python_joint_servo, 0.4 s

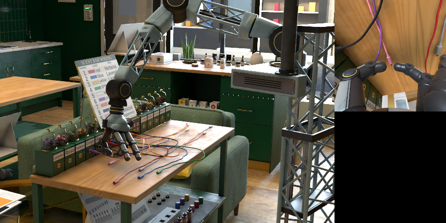R joints -21 71 38 92 -57 30 -91, 513 573 916, -6 19 -98, -100 3 7, 17, tips 0 -21 157, 30 125 157, 0 19 160, -30 125 157. Torso joints 751. Base. Camera -1014 1937 1569, 65 -73 -22, -74 -67 2
arm.servo_j([-0.372, 1.238, 0.666, 1.608, -0.990, 0.522, -1.596])
arm.gripper.move(0.017)
arm.move_thumb(0.000, -0.021, 0.157)
arm.move_index(0.030, 0.125, 0.157)
arm.move_middle(0.000, 0.019, 0.160)
arm.move_ring(-0.030, 0.125, 0.157)
torso.move(0.751)
base.move(0.000, 0.000, 0.000)

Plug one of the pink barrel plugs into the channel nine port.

arm.servo_j([-0.408, 1.281, 0.620, 1.575, -1.005, 0.479, -1.541])
arm.move_thumb(0.000, -0.022, 0.158)
